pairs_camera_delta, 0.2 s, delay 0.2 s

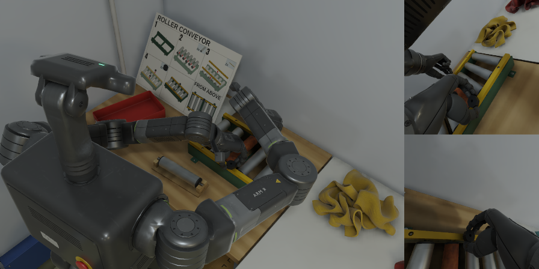R 212 -1 1298, -1 68 73, 92 -27 27, 23, tips 15 26 125, 24 65 127, 6 64 126, -10 40 66, -22 39 60. L 91 94 1208, -1 68 73, -92 28 -27, 30, tips 15 -26 124, 23 -71 125, 6 -70 125, -10 -40 66, -22 -39 59. Base. Camera 1026, 1 -68 -73

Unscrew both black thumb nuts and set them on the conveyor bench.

R: position x=-1 y=+0 z=+0 grip=-18 thumb thumb_x=+3 thumb_y=+32 thumb_z=-13 index index_x=-3 index_y=-18 index_z=-7 middle middle_x=-1 middle_y=-15 middle_z=-8 ring ring_x=+0 ring_y=+0 ring_z=-4 little little_x=+1 little_y=+0 little_z=-3 | L: position x=+0 y=+0 z=+0 grip=+1 thumb thumb_x=-1 thumb_y=+3 thumb_z=+1 index index_x=+1 index_y=+1 index_z=+1 middle middle_x=+0 middle_y=+0 middle_z=+1 ring ring_x=+0 ring_y=+0 ring_z=+0 little little_x=+1 little_y=+0 little_z=+1 | base forward=+0 left=+0 turn_left=+0.0
